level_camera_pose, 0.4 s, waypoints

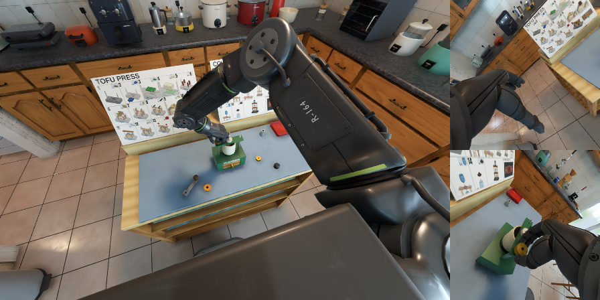R -29 495 402, 0 100 0, 97 0 25, 21, tips 13 21 104, 20 55 106, 6 55 106, -8 34 55, -18 33 50. L -545 278 45, 0 100 0, 29 0 -96, 81, tips 13 10 103, 18 -89 104, 3 -89 105, -11 -90 102, -24 -88 86. Base. Head -17 54. Camera 1464, 0 81 58, 100 0 0
R493624350500600500597500525021t500500500i500500500m500500500r500500500l500500500 L364569261500600500529500404081t500500500i500500500m500500500r500500500l500500500 B500500500 E500500

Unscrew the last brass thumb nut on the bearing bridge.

R493624350501600499553500585004t501513497i499491498m500493497r500500497l501501498 L363570261
